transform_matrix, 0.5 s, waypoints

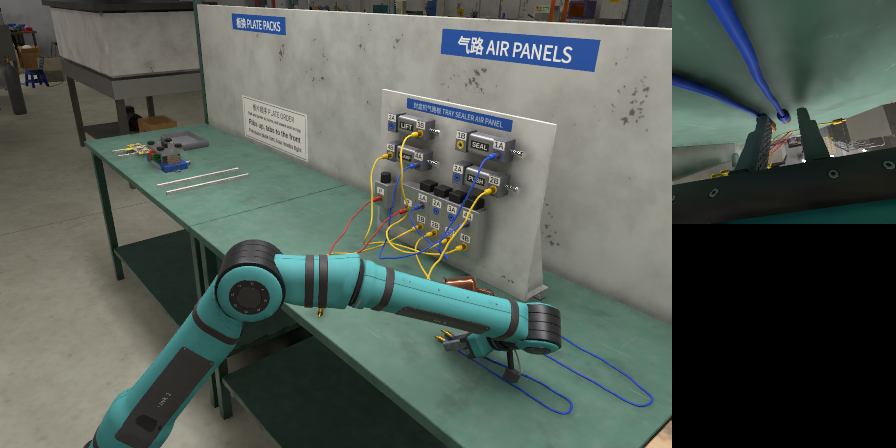R 843 -48 870, -35 72 -60, -90 -44 0, 30. Base. Camera 318 -902 1597, 25 88 -41, 96 -28 0
matrix: 0.264 -0.900 -0.348 0.843 -0.538 -0.437 0.721 -0.048 -0.801 -0.003 -0.599 0.870; gripper: 0.030
base: 0.000 0.000 0.000

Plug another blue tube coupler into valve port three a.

matrix: 0.263 -0.899 -0.350 0.834 -0.542 -0.438 0.718 -0.026 -0.798 0.001 -0.602 0.866
